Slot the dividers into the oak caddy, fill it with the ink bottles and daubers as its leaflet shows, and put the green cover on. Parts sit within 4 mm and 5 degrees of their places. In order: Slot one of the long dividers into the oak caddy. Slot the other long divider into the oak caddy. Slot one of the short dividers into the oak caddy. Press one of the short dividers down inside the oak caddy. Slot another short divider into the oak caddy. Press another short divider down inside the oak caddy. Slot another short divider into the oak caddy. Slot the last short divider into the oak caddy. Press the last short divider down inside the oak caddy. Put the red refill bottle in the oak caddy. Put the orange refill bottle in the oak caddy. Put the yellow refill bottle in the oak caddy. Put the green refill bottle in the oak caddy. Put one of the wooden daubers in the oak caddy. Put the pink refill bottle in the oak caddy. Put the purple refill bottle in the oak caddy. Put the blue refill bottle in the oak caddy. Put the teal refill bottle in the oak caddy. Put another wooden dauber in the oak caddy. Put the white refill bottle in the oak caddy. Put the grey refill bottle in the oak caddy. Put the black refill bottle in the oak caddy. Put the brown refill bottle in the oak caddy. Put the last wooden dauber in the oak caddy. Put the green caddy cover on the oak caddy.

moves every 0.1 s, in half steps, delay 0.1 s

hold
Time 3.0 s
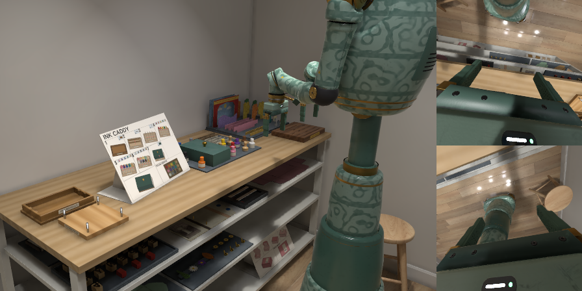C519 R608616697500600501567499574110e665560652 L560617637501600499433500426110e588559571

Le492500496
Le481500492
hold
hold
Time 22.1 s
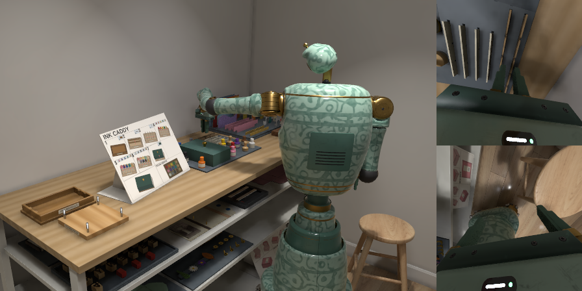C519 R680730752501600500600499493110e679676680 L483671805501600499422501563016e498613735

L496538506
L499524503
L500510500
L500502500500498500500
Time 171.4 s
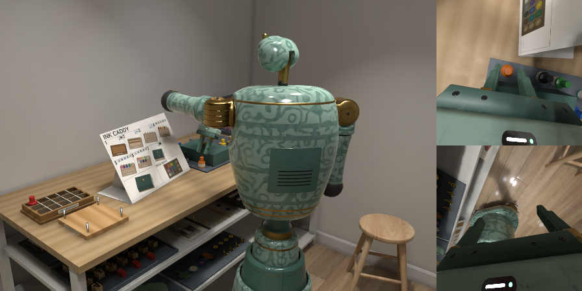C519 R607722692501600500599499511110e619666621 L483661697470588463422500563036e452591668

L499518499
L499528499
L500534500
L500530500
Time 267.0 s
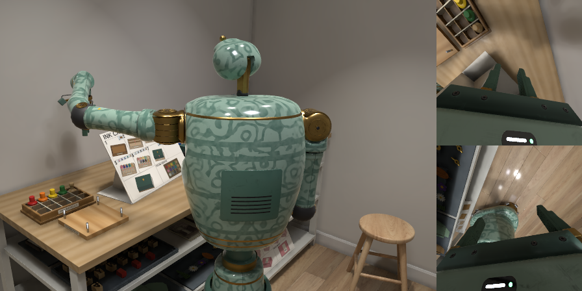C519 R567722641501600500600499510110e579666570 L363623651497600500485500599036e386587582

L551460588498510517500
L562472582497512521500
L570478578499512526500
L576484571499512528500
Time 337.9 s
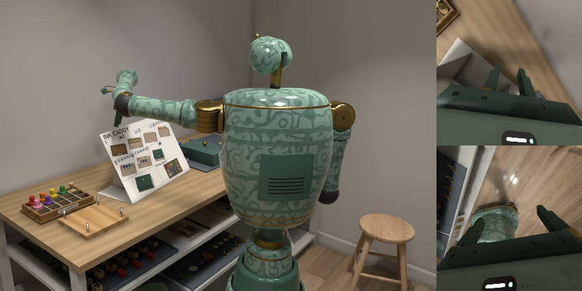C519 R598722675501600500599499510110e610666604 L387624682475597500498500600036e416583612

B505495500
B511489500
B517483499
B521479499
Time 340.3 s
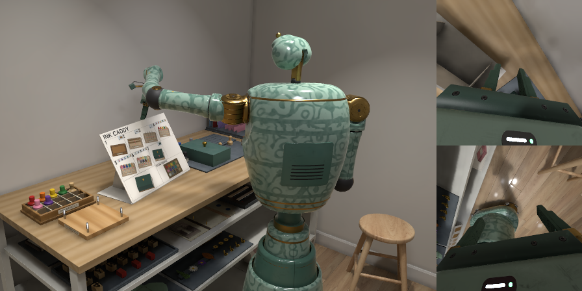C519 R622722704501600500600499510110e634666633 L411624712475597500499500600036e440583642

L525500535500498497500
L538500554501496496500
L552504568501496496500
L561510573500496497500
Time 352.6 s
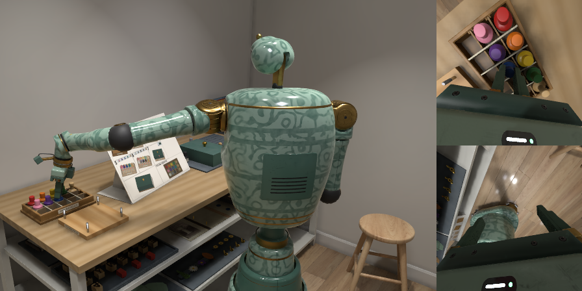C519 R600722676501600500599499511110e612666605 L350669591479598497490501599017e423598559

hold
L500502500500500500510
hold
hold
hold
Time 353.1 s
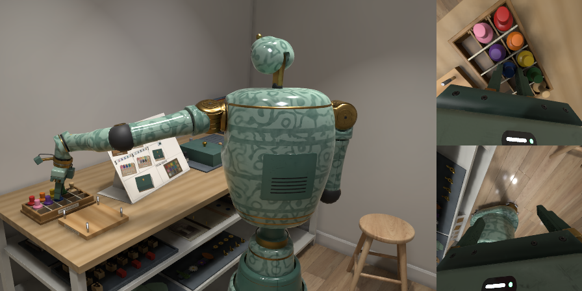C519 R600722676501600500599499511110e612666605 L350670591479598497490501599027e423598560

L501496498
L501488498
L500476500
L502458504
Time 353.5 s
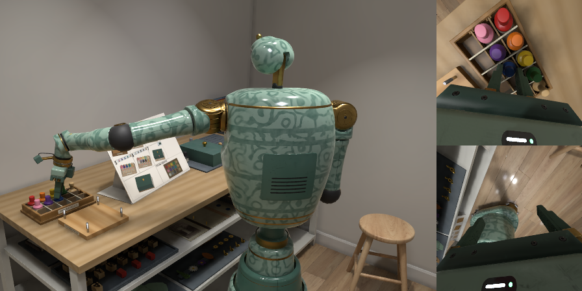C519 R600722676501600500599499511110e612666605 L350667591479598497490501599027e424598559

L502442510500500500509
L502428531501498498500
L505420555500498497500
L508420573498496496500
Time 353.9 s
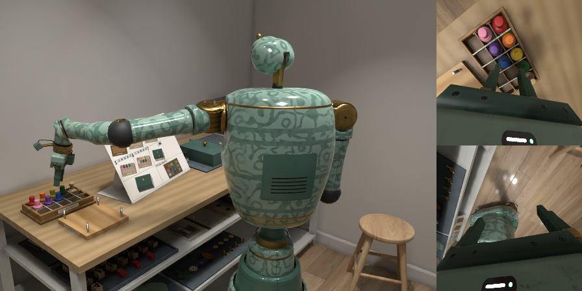C519 R600722676501600500599499511110e612666605 L351652598480598498489500599036e422593560

L510426583501494496500
L513430591501494496500e478488558
L518436592501494496500
L522442596500490497500
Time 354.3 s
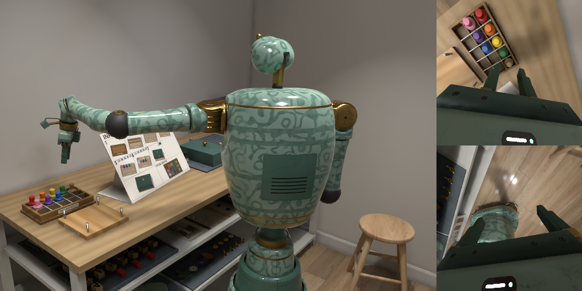C519 R600722676501600500599499511110e612666605 L353637616483598498484500599036e418589572

L528450596498488499500
L532460600500484500500
L536470598500482500500
L536476595500482503500
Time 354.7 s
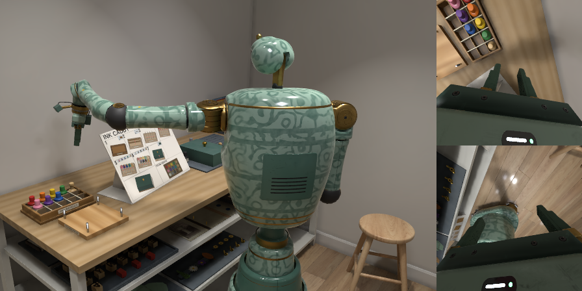C519 R600722676501600500599499511110e612666605 L359629635484599496475500597036e416587582

L533480590500484503500
L528486575499486502500
L521490558499488502500
L514494539500492503500
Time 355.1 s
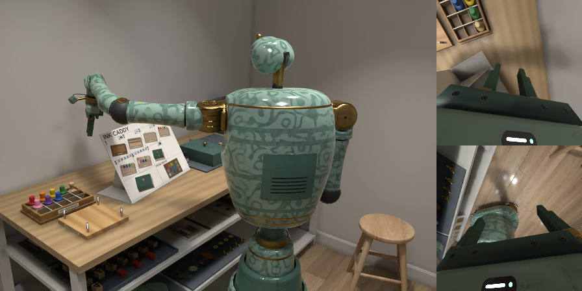C519 R600722676501600500599499511110e612666605 L366625654483598493463500593036e416585600

L510496522502496501500
L505496510500498500500
hold
hold
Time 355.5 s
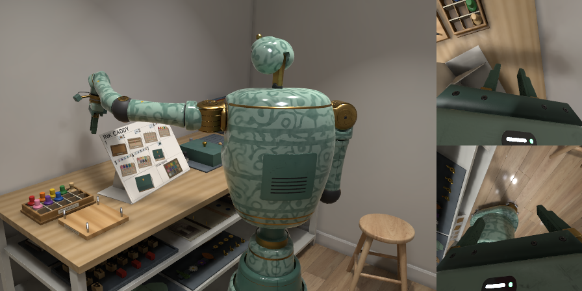C519 R600722676501600500599499511110e612666605 L367625657482598492461500592036e416585603

hold
hold
hold
L500500497
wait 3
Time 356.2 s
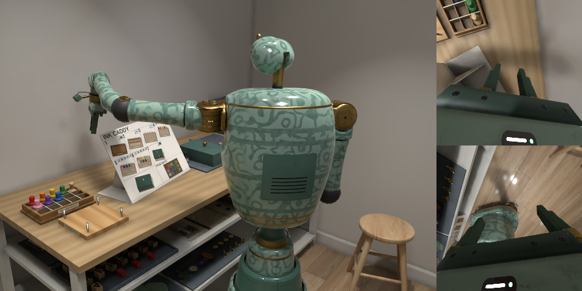C519 R600722676501600500599499511110e612666605 L367625657482598492461500592036e416585602

B501499500
B503497500
B507493500
B511489500
B514486500
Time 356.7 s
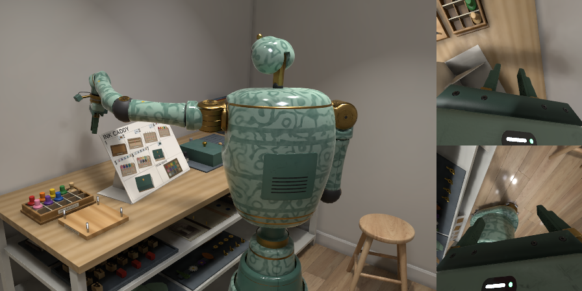C519 R601722678501600500599499511110e613666607 L368625658482598492461500592036e417585604

B518482500
B521479500
B524476499
B526474499
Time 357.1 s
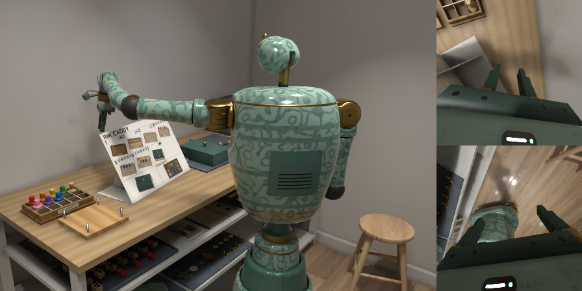C519 R609722688501600500599499511110e622666618 L376625668482598492461500592036e426585615

B529471500
B531470500
B532469499
B532468499
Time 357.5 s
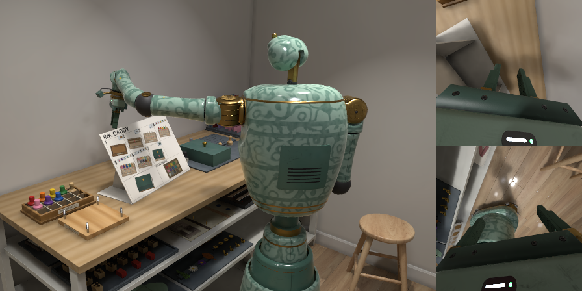C519 R620722702501600500599499510110e634666632 L387625683482598492461500592036e438585630

B532467500
B533467500
B532468499
B531470499
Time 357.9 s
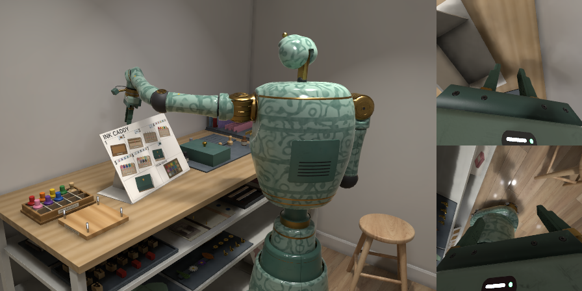C519 R633722717501600500599499510110e646666648 L400625698482598492461500592036e450585645

B530471500
B527473500
B525475500
B522478499
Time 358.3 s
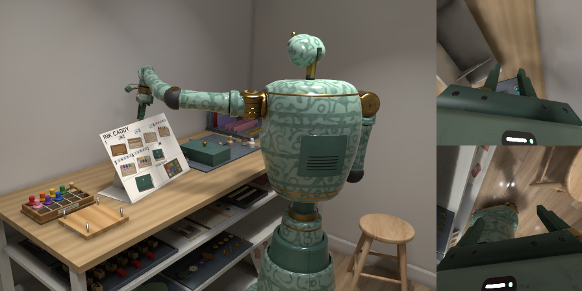C519 R644722731501600500599499510110e656666661 L411625712482598492461500592036e460585659

B520480500
B516484500
B512488500
B509491500
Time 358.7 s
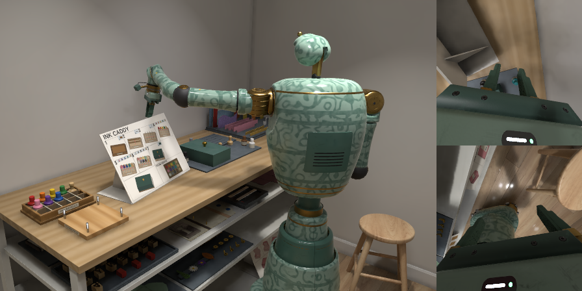C519 R651722739501600500599499510110e663666669 L418625721482598492461500592036e467585667

B505495500
hold
hold
hold
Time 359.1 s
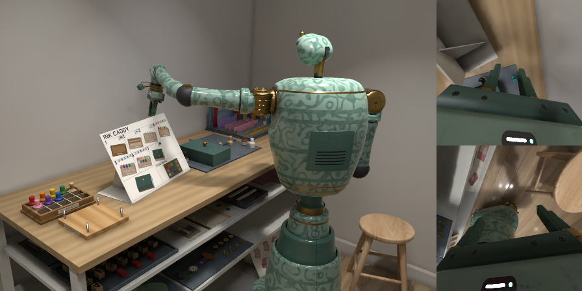C519 R652722741501600500599499510110e664666670 L419625723482598492461500592036e468585668

hold
hold
hold
hold
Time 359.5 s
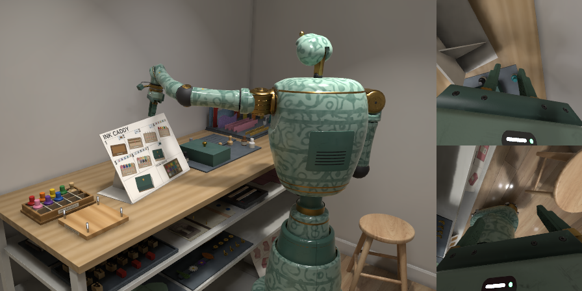C519 R652722741501600500599499510110e664666670 L419625723482598492461500592036e468585668

L506504505500498500500
L510512513500496500500
L519526527500492500500
L528538538500488500500
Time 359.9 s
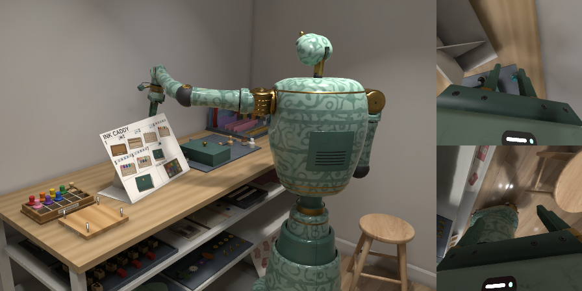C519 R652722741501600500599499510110e664666670 L420627725482598492459500591036e468586670

L538550551500484500500
L543558561502482501500
L543566561502482501500
L540572555500484500500
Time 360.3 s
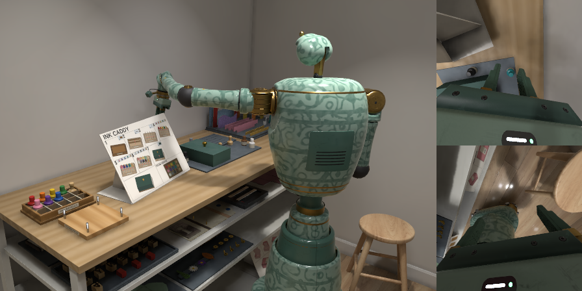C519 R652722741501600500599499510110e664666670 L429639737483598490448500586036e470589678

L529572540500488500500
L521570528501492498500
L514562515
L508554507502498501500
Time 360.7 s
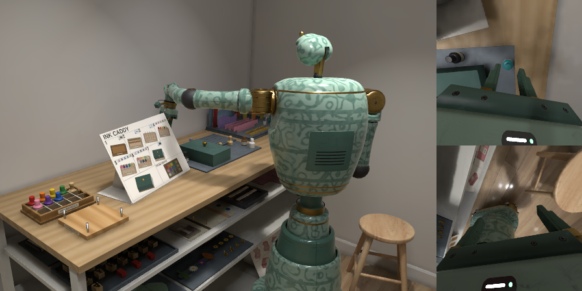C519 R652722741501600500599499510110e664666670 L434654745484598488441501581036e473594686

L502538501
L500522500
L500508500
hold
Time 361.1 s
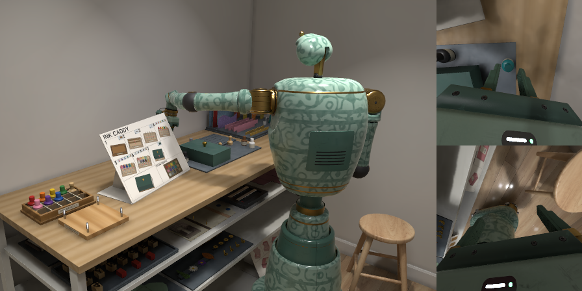C519 R652722741501600500599499510110e664666670 L435662745484598488441500581036e473596687

hold
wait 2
L502500501
hold
hold
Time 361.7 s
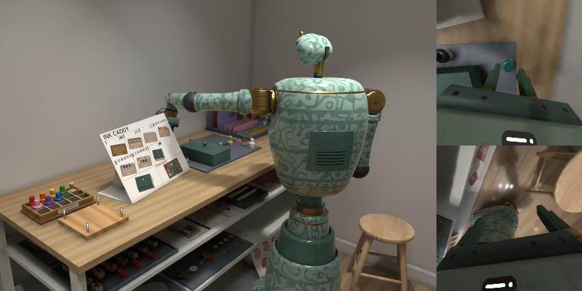C519 R652722741501600500599499510110e664666670 L435662746484598489441500581036e473596687

hold
L503506500
L503516500
L503530500
L501536498
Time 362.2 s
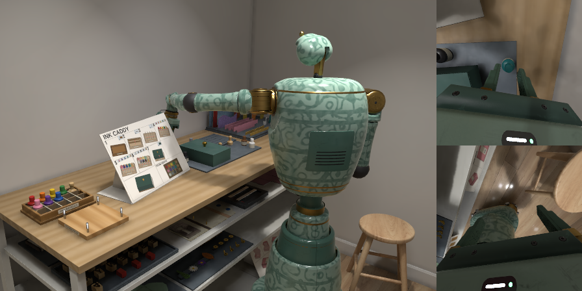C519 R652722741501600500599499510110e664666670 L435666746484598488441500581036e474598687

L501530498
L500518500
hold
hold
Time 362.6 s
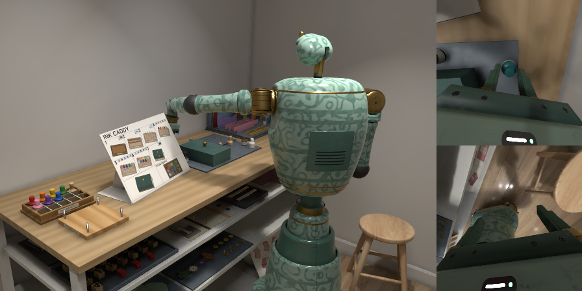C519 R652722741501600500599499510110e664666670 L435670746484598488441500581036e474599688

hold
L500500500500500500464
hold
hold
hold
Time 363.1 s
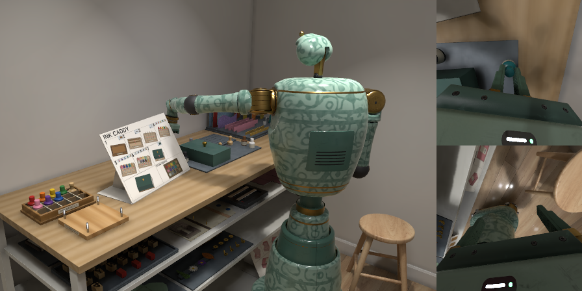C519 R652722741501600500599499510110e664666670 L435670746484598488441500581017e474600688

L501494498
L501486498
L500470500
L500452497
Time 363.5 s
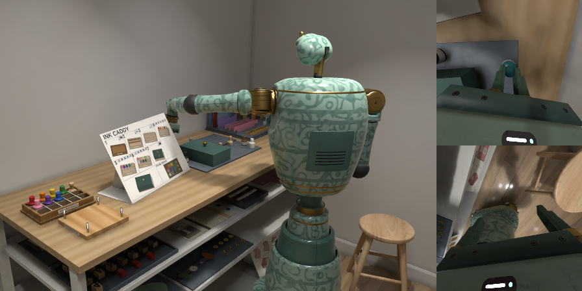C519 R652722741501600500599499510110e664666670 L435668746484598488441500581017e474598688

L498432493500502500500e489468485
L492416488499504502500
L487410478499506502500
L479410466497510503500
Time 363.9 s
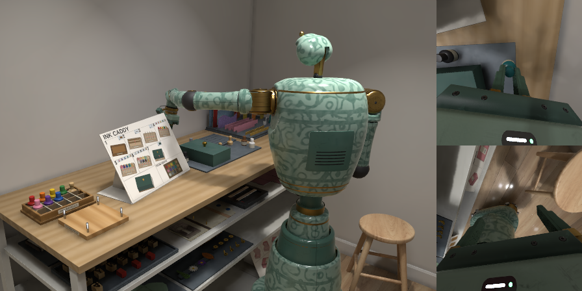C519 R652722741501600500599499510110e664666670 L435656745483598489442499582017e472593684

L468418457497512500500
L461424450498514499500
L458432451500514497500
L461442453501514496500
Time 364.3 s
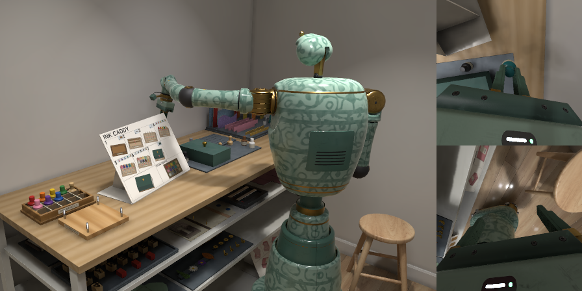C519 R652722741501600500599499510110e664666670 L427636735482598490451500587017e469587675

L467454458501514496500
L475466465501512498500
L483476474500510500500
L489484485500506500500
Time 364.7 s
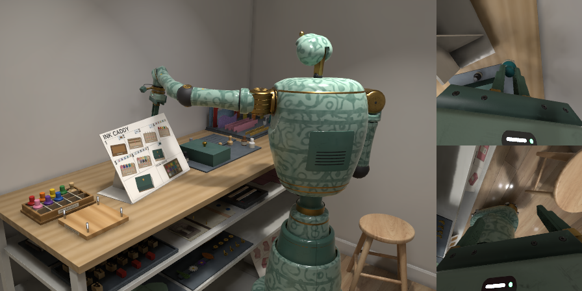C519 R652722741501600500599499510110e664666670 L421628727484598493459500591017e468586671

L494490492
L498496496500502500500
hold
hold
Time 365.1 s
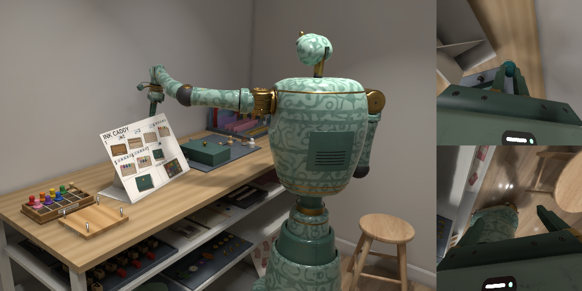C519 R652722741501600500599499510110e664666670 L419625725483598493462500593017e468585670

hold
B498502500
B495505500
B491509500
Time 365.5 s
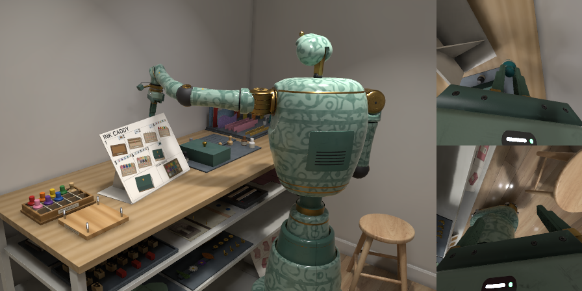C519 R651722740501600500599499510110e663666669 L419625724483598493462500592017e467585669

B487513500
B484516500
B481519500
B477522500
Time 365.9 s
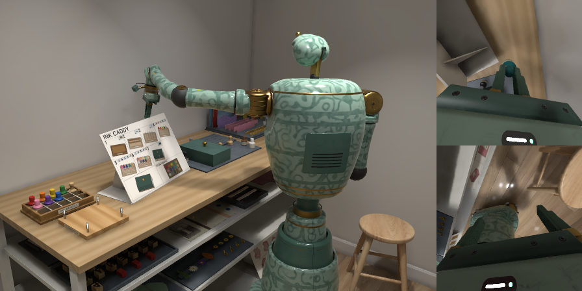C519 R645722733501600500599499510110e657666661 L413625717483598493462500592017e461585661

B475524500
B472527501
B470529501
B469531500
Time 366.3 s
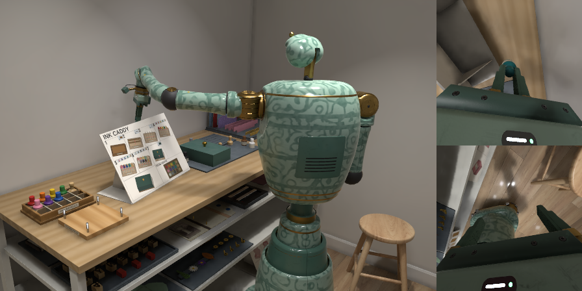C519 R635722720501600500599499510110e647666649 L403626703483598493462500592017e451585648

B468532500
B467532500
B467532500
B467532501
